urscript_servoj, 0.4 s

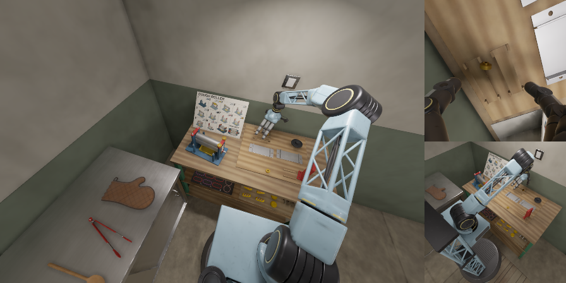R joints 16 62 32 72 -34 56 -131, 882 37 966, -1 0 -100, -88 47 1, 111, tips 0 -71 176, 30 125 157, 0 63 178, -30 124 157. Torso joints 631. Base. Head 17 52. Camera 13 248 1775, 59 17 -79, 29 -96 1
servoj([0.2804, 1.0787, 0.5580, 1.2639, -0.5847, 0.9708, -2.2855])
rq_move(69)
set_thumb([0.000, -0.071, 0.176])
set_index([0.030, 0.125, 0.157])
set_middle([0.000, 0.063, 0.178])
set_ring([-0.030, 0.124, 0.157])
set_torso([0.631])
set_base([0.000, 0.000, 0.0000])
set_head([0.2894, 0.9012])

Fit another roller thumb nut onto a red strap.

servoj([0.2825, 1.1527, 0.5348, 1.1972, -0.5950, 0.9456, -2.2925])
rq_move(118)
set_thumb([0.000, -0.058, 0.176])
set_middle([0.000, 0.044, 0.175])
set_ring([-0.030, 0.125, 0.157])
set_base([0.000, 0.000, -0.0001])
set_head([0.2874, 0.9012])
